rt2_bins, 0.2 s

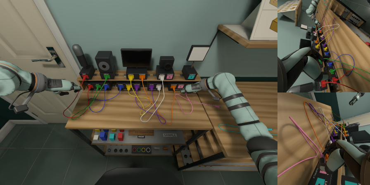R 569 -291 880, 44 0 -90, 4 100 2, 3, tips 14 28 90, 15 49 92, 5 38 53. L 440 293 1027, 40 17 -90, -37 93 1, 10, tips 14 -23 90, 15 -56 91, 6 -37 62. Base. Head 0 41. Camera 142 0 1366, 66 0 -75, 0 -100 0

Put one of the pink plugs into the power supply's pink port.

0 141 132 116 128 128 132 255 128 128 128 128 128 128 128 128 128 128 128 128 128 128 128 221 128 128 128 128 128 128 128 128 128 128 128 128 128 128
